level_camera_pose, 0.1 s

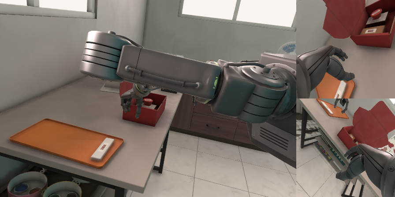R 304 356 1003, 0 100 0, -100 0 1, 55, tips 13 6 105, 17 73 105, 3 73 105, -10 73 102, -23 73 92. L -20 356 811, 0 100 1, 67 0 -75, 48, tips 13 -9 105, 20 -70 105, 5 -70 105, -8 -34 56, -17 -33 50. Base. Camera 1261, 4 34 94, 99 -12 0
R576589501500600500400500501055t500500500i500500500m500500500r500500500l500500500 L495589453500600501567500425048t500500500i500500500m500500500r500500500l500500500 B500500500

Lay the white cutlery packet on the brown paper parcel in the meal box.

Rl500502500 L490590444501600500579500439048m500501500r500500501
